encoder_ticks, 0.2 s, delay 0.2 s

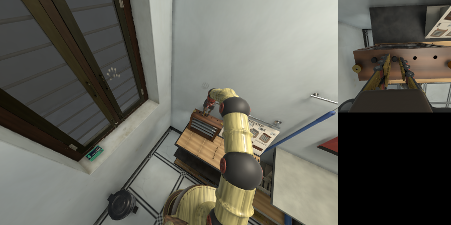R joints -2 45 24 58 -2 49 23, 798 17 307, 8 -2 -100, -35 -94 -1, 25. Torso joints 500. Base. Camera 59 209 1157, 62 14 -77, 22 -97 0
2029,2557,2324,2703,2028,2603,2310,25,500,0,0,2048

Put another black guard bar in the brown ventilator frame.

2029,2550,2322,2706,2028,2609,2310,26,500,0,0,2048
